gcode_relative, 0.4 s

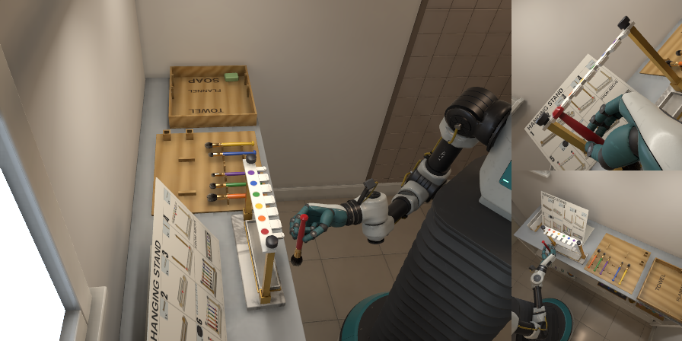R 465 -299 181, 97 24 -7, 24 -97 -1, 11, tips 15 34 124, 24 60 125, 6 60 125, -10 43 56, -22 41 51. Base. Camera 1042 96 1016, -52 -52 -68, -74 67 6

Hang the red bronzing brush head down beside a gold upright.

G91 G1 X0.3 Y0.5 Z0.1 A0.0 B0.0 C0.0 S0.0
M100 (base) 20.2 24.3 -0.7
